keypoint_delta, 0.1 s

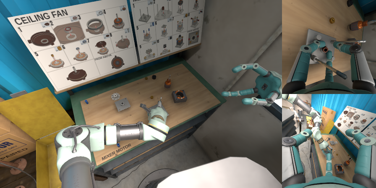R 305 331 255, -100 7 -3, -1 22 97, 99, tips 0 -58 147, 50 29 147, -50 29 147. L 90 634 341, 14 67 73, 15 -74 65, 26, tips 0 22 146, 19 -9 149, -17 -9 148. Base. Camera 683, -1 82 58, 100 1 0

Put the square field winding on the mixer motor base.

R500500500500499495500501504t500500500i500500500m500500500 L500489500501498504500504498t500500500i500500500m500501500 B500500500
